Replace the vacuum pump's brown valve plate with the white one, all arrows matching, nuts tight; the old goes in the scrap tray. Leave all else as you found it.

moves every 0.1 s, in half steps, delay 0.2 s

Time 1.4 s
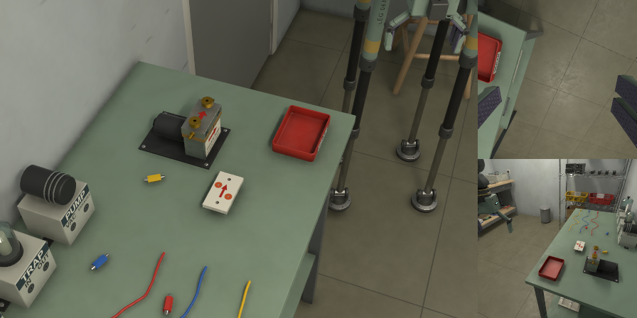C549 R589701504500600500600500501120e671676520

hold
B501498500
B504491500
B508483500
B512474500
B516468500
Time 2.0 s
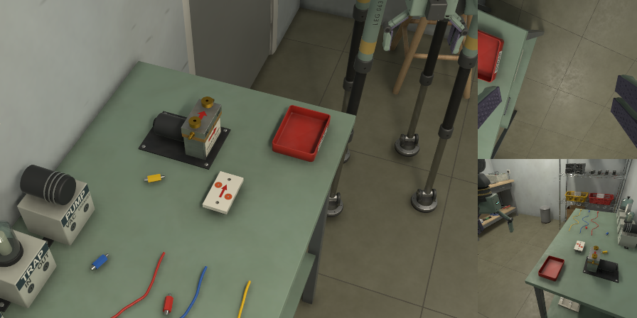C549 R588701503500600500600500501120e670676519

B518464500
B519462500
B519461500
B517464500
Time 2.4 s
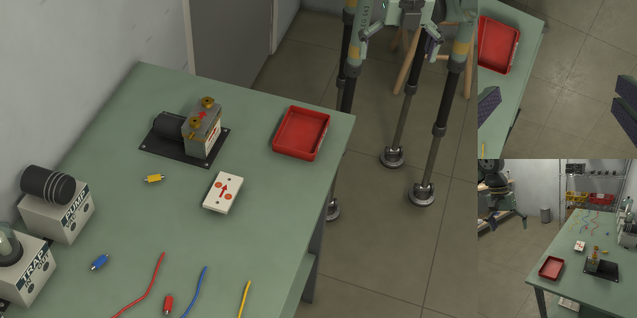C549 R574701496500600500600500501120e657676513

B515468500
B512474501
B508483500
B504491500
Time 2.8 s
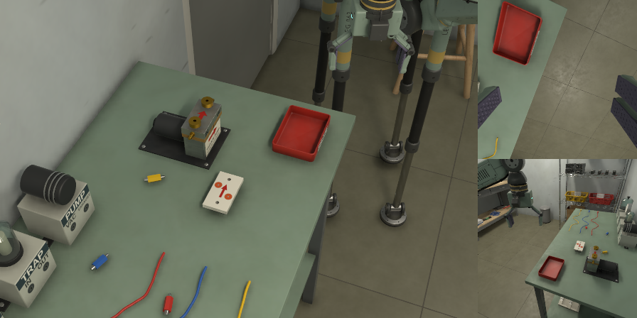C549 R559701489500600500600500501120e642676505

hold
hold
hold
hold
